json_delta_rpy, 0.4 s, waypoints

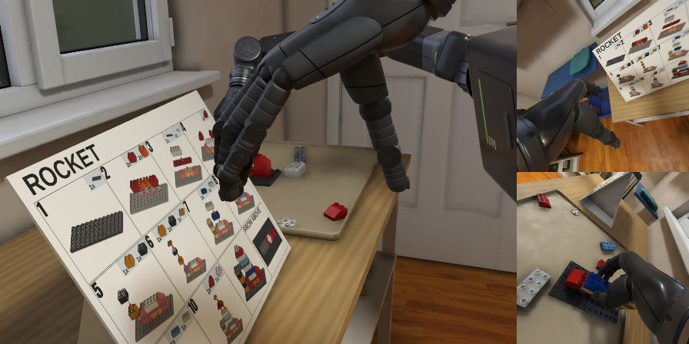R 558 -345 75, -1 1 -100, 24 97 1, 25, tips 14 24 124, 23 64 125, 6 65 124, -10 43 56, -22 42 51. L 397 424 278, 0 0 -100, -100 0 0, 96, tips 15 12 123, 21 -106 124, 4 -106 125, -13 -107 122, -28 -104 102. Base. Camera 400 788 406, 10 -94 -32, -99 -10 -3

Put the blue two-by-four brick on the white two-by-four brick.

{"right": {"position": {"x": -0.1, "y": -2.1, "z": -2.4}, "rotation": {"roll": -0.2, "pitch": 0.7, "yaw": 0.1}, "grip": 0.11, "thumb": {"thumb_x": 4.5, "thumb_y": 34.2, "thumb_z": -12.7}, "index": {"index_x": -2.2, "index_y": -17.5, "index_z": -6.3}, "middle": {"middle_x": -0.2, "middle_y": -13.3, "middle_z": -5.9}, "ring": {"ring_x": -0.3, "ring_y": -0.5, "ring_z": 0.1}, "little": {"little_x": 0.4, "little_y": -0.2, "little_z": 0.2}}, "left": {"position": {"x": 1.4, "y": -0.6, "z": 0.4}, "rotation": {"roll": 0.1, "pitch": 0.1, "yaw": 0.0}}}
